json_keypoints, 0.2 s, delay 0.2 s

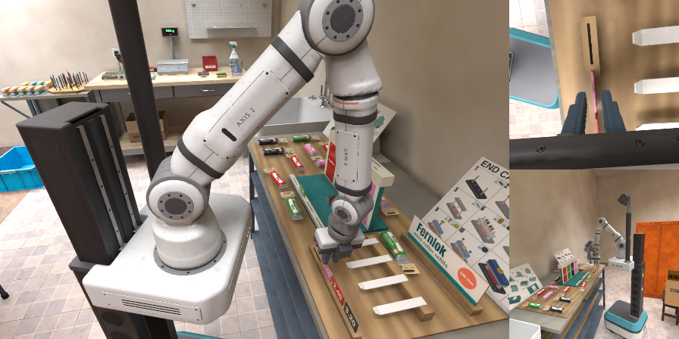R 396 126 898, -7 20 -98, 94 35 0, 18. Base. Camera 289 -429 1491, -15 85 -51, 98 18 -1
{"arm": {"points": [404.4, 102.1, 1014.9, 378.1, 119.0, 897.5, 413.5, 132.3, 897.6]}, "base": [0.0, 0.0, 0.000]}

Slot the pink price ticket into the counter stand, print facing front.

{"arm": {"points": [404.4, 100.7, 1010.7, 378.0, 117.6, 893.3, 413.5, 130.9, 893.4]}, "base": [-0.1, 0.0, 0.000]}
